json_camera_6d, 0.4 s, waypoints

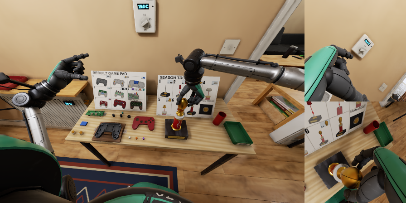R 156 8 505, -35 76 55, 87 6 49, 54, tips 15 12 124, 24 81 126, 6 81 125, -10 41 66, -21 39 60. L -264 -141 401, 98 -21 8, 22 90 -39, 72, tips 15 12 123, 15 -105 124, 6 -43 75, -10 -40 66, -22 -39 60. Base. Camera 628, -1 -72 -70
{"right": {"position": [0.156, 0.008, 0.505], "rotation": [-0.338, -0.650, 0.681, 0.872, 0.056, 0.485], "gripper": 0.054, "thumb": [0.015, 0.012, 0.124], "index": [0.024, 0.081, 0.126], "middle": [0.006, 0.081, 0.125], "ring": [-0.010, 0.041, 0.066], "little": [-0.021, 0.039, 0.060]}, "left": {"position": [-0.264, -0.141, 0.401], "rotation": [-0.010, -0.394, -0.919, 0.219, 0.896, -0.386], "gripper": 0.072, "thumb": [0.015, 0.012, 0.123], "index": [0.015, -0.105, 0.124], "middle": [0.006, -0.043, 0.075], "ring": [-0.010, -0.040, 0.066], "little": [-0.022, -0.039, 0.060]}, "base": [0.000, 0.000, 0.000]}

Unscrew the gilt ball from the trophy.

{"right": {"position": [0.154, 0.008, 0.504], "rotation": [0.414, -0.626, 0.661, 0.845, 0.534, -0.024], "gripper": 0.053, "thumb": [0.015, 0.013, 0.124], "index": [0.023, 0.082, 0.126], "middle": [0.006, 0.081, 0.126], "ring": [-0.010, 0.041, 0.066], "little": [-0.021, 0.039, 0.060]}, "left": {"position": [-0.264, -0.141, 0.401], "rotation": [-0.010, -0.393, -0.920, 0.220, 0.896, -0.385], "gripper": 0.072, "thumb": [0.015, 0.012, 0.123], "index": [0.015, -0.106, 0.124], "middle": [0.006, -0.044, 0.075], "ring": [-0.010, -0.040, 0.066], "little": [-0.022, -0.039, 0.060]}, "base": [0.000, 0.000, 0.000]}
